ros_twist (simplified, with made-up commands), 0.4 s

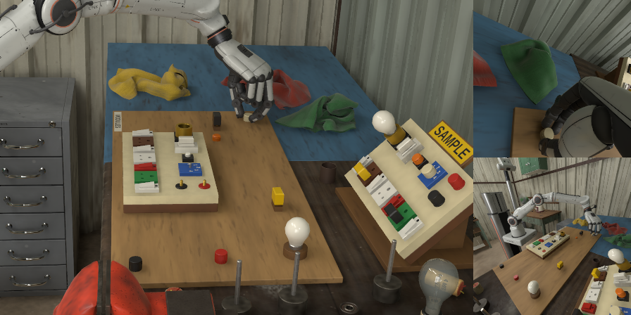R 847 155 35, 0 0 -100, 71 -70 0, 17, tips 21 45 177, 34 83 178, 9 83 179, -14 57 94, -30 55 85. Base. Camera 56 -1556 755, 37 83 -41, 92 -38 6

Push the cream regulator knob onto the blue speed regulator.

twist: {linear: {x: -0.032, y: -0.040, z: 0.054}, angular: {x: 0.01, y: 0.00, z: 0.04}}
gripper: {position: 0.000}
thumb: {thumb_x: 0.001, thumb_y: 0.031, thumb_z: -0.009}
index: {index_x: -0.004, index_y: -0.015, index_z: -0.006}
middle: {middle_x: -0.001, middle_y: -0.014, middle_z: -0.006}
ring: {ring_x: 0.000, ring_y: 0.001, ring_z: -0.017}
little: {little_x: 0.003, little_y: 0.002, little_z: -0.015}
cmd_vel: {linear: {x: 0.000, y: 0.000}, angular: {z: 0.000}}
